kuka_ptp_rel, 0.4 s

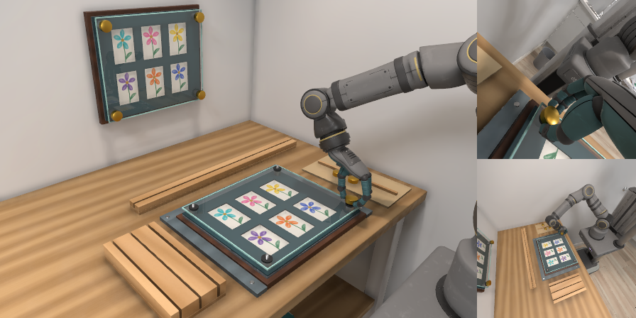R joints 57 47 59 99 -33 96 -161, 366 -97 53, 0 0 -100, -100 6 0, 24, tips 12 21 104, 20 58 105, 5 57 105. Torso joints 532. Base. Camera 12 585 511, 64 -62 -45, -68 -73 2

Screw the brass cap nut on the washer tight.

PTP_REL {A1 7.22, A2 -0.96, A3 -1.99, A4 -0.56, A5 14.90, A6 -8.27, A7 20.70}
GRIP(7.5)
SET_thumb({thumb_x 1.3, thumb_y 4.3, thumb_z -0.8})
SET_index({index_x 0.2, index_y -0.8, index_z -0.3})
SET_middle({middle_x 0.0, middle_y -1.1, middle_z -0.3})
